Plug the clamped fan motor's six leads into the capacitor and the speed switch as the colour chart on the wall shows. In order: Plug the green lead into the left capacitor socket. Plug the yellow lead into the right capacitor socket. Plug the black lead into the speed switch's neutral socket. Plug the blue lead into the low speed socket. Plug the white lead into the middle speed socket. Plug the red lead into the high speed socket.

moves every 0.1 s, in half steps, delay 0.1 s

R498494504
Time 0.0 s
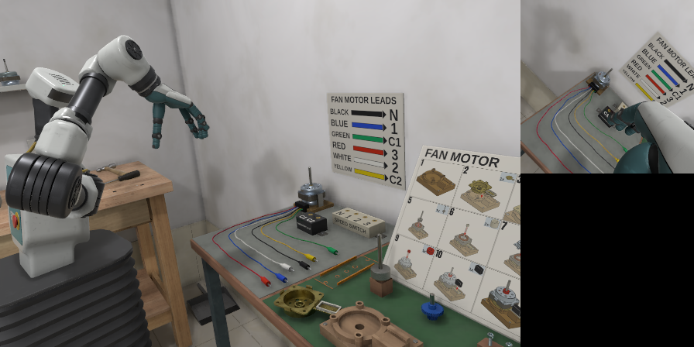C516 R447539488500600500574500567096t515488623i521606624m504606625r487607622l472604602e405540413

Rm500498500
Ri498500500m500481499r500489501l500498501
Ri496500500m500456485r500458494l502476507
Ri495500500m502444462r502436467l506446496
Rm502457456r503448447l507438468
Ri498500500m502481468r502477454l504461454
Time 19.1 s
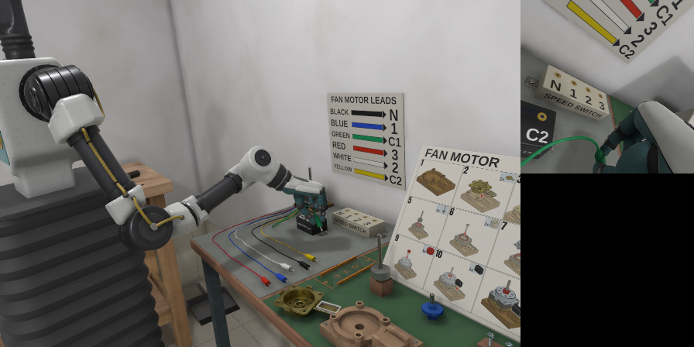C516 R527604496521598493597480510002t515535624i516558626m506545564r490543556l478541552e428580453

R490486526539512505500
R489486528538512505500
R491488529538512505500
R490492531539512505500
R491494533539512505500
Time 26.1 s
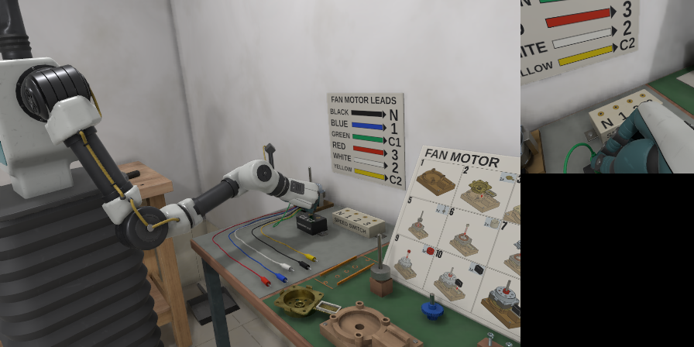C516 R526604524518575563596499474000t520540626i517549625m507545563r490543556l478542552e425582460

R499496502t496505497i500499499m500499505r500498504l501500501
R500490509t496494498i499510500m500501507r500496506l501498506
R500488513t496491499i498516502m500499509r500498505l501498507
R498490513t498490500i498513501m500500507r500500503
Ri499507500m500499504r500500502l500499503
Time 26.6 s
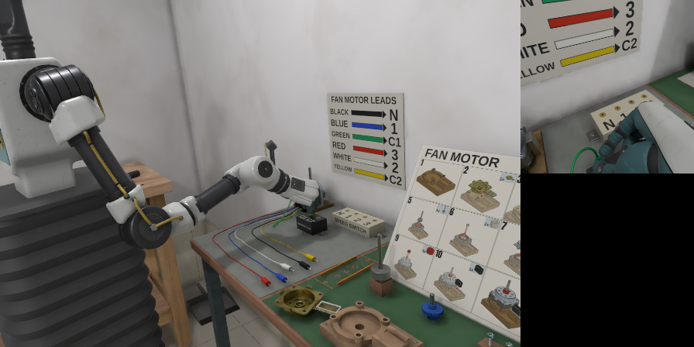C516 R526602525517576562596500474003t516534624i516560626m507544572r490540562l479539557e425582461

Rt500498500i500500499r500500502
Rr500500502
Rr500500502
Rr500500502
hold
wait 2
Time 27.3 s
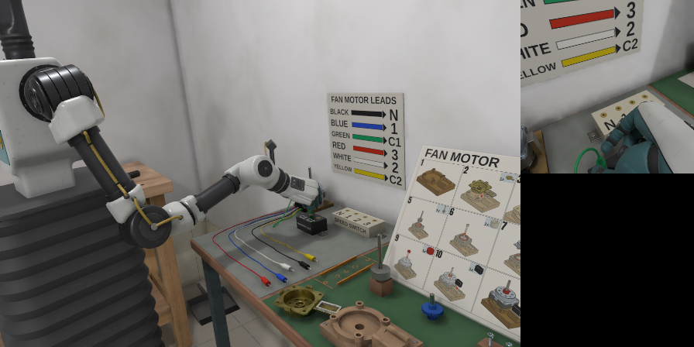C516 R526602525517577562596500474007t515531624i515562625m507544574r490540566l478539559e425582462

R499496502t500505500i501495500
R498496504
Rt500505500
R499498502t500505500i500495500
Rt500504500i500496500
Rt499505500i500495500
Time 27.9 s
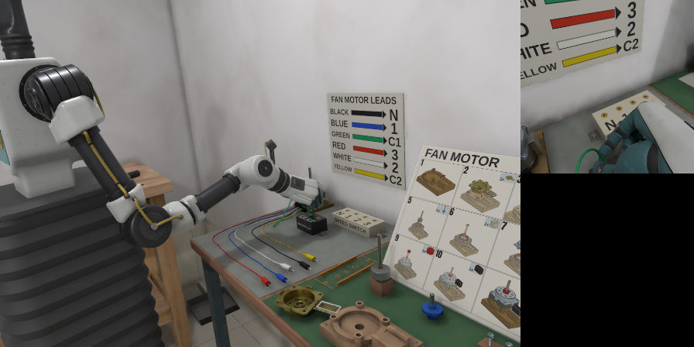C516 R526602526517577562596500474000t515536624i516557626m507544574r490540566l478539559e425582462

R497496501t499502499i500498499
Rt500506498i501494498m500500499r500500499
R496500498t501510496i502490496m500500497r500500497l501501498
R495502496t502512496i502488496
R496510498t501512496m500500497r500500497l501501497
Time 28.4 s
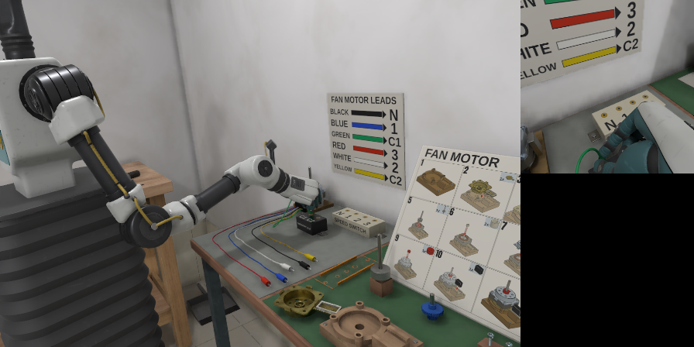C516 R526602525517576562596500474000t515538624i516555626m507544572r490540564l479539558e425582462

R496520500m500500497r500500497
R496526500m500500497l500500498
R496530498m500500497r500500497l500500498
R495528496t498507498i501493498m500500497l500500498
R495528496
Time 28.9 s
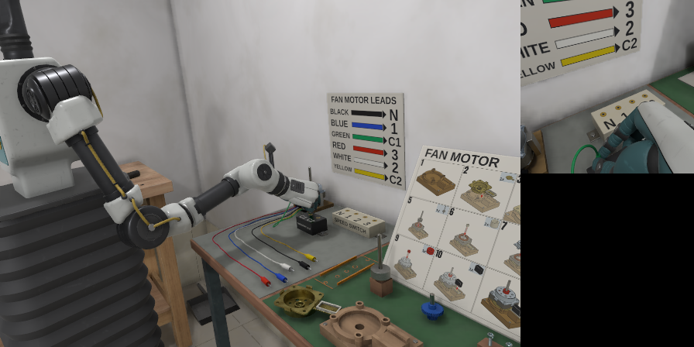C516 R526604525518576563596499474000t518538624i516554626m507544568r490540560l479540555e424582461

R497520496t498507498r500502499l500501499
hold
R497520501
R498520504
hold
hold
